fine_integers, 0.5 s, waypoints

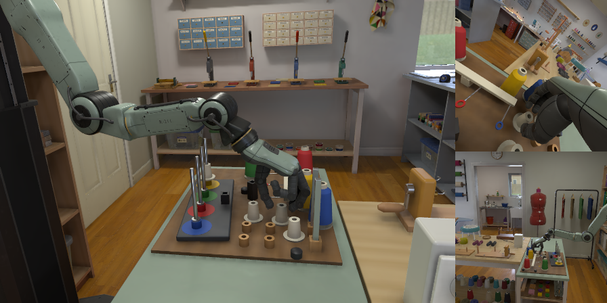R 744 0 920, 5 1 -100, 100 7 5, 34, tips 20 30 149, 31 83 150, 8 83 150, -13 49 79. Camera 846 -699 1282, -30 90 -31, 95 30 -4
74436,12,92003,21129,22772,661,3433,1986,2964,14857,3107,8295,14986,842,8318,14973,-1349,4858,7923

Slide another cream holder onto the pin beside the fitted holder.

74455,15,91189,21119,22760,677,3093,1986,3264,14857,3107,7994,14986,842,8018,14973,-1349,4856,7933
